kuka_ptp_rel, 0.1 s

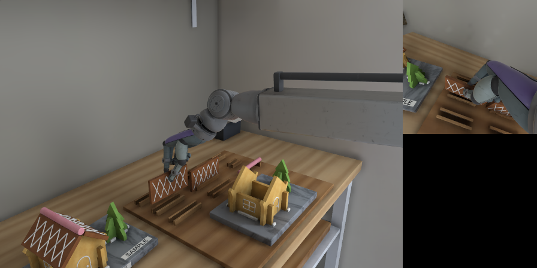R joints -2 85 252 18 -47 7, 893 106 104, 1 38 -93, 100 -9 -3, 0, tips 16 41 123, 16 59 122, 6 35 80, -8 28 68, -17 30 59. Torso joints 695. Base. Camera 362 629 506, 59 -72 -37, -78 -63 -2

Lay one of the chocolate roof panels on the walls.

PTP_REL {A1 -0.19, A2 1.21, A3 -5.4, A4 -2.90, A5 -2.48, A6 5.79}
GRIP(0.1)
